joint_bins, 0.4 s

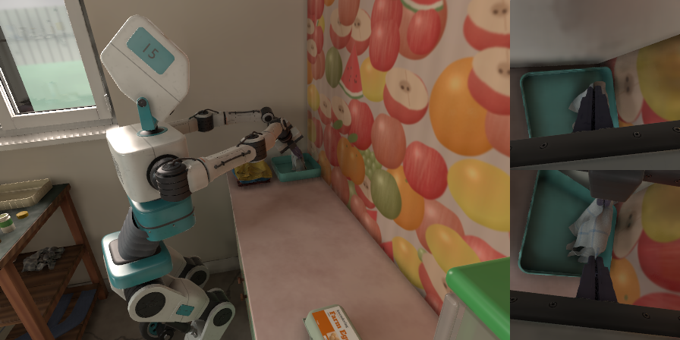R joints 90 -9 -95 33 -106 52 -26, 749 57 122, 61 19 -77, 78 -32 54, 2. L joints 91 8 -97 31 79 -55 -79, 799 176 121, 60 3 -80, 76 -32 56, 2. Torso joints 229. Base. Camera -131 -1003 701, 46 78 -43, 84 -53 -8

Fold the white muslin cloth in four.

126 127 133 127 136 134 125 9 127 127 129 126 130 117 123 0 128 128 128 128
